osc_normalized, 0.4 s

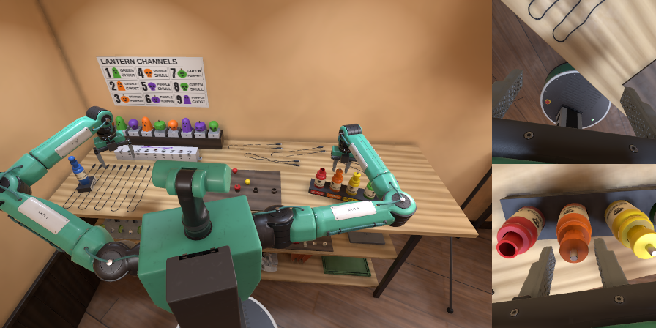R 398 -674 165, -1 0 -100, -42 -91 0, 44. L 558 308 303, 0 0 -100, 29 -96 0, 110. Base. Camera -415 -48 1010, 74 -15 -65, -22 -97 -2

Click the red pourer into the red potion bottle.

[0.050, 0.180, 0.278, 0.003, 0.001, 0.006, 0.20, 0.000, 0.000, 0.000, 0.000, 0.000, 0.000, -1.00, 0.000, 0.000, 0.000]
